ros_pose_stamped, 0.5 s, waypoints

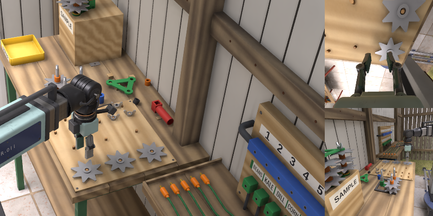R 281 -448 42, 1 0 -100, -98 -20 -1, 40. Base. Camera -866 -1 1184, 67 -41 -62, -46 -88 10
pose: {position: {x: 0.2805, y: -0.4479, z: 0.0417}, orientation: {x: -0.775, y: 0.632, z: -0.003, w: 0.003}}
gripper: {position: 0.0400}
base: {forward: 0.0000, left: 0.0000, turn_left: 0.000}

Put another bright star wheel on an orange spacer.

pose: {position: {x: 0.2415, y: -0.4426, z: 0.0306}, orientation: {x: -0.764, y: 0.646, z: 0.001, w: 0.000}}
base: {forward: -0.0003, left: 0.0000, turn_left: 0.000}
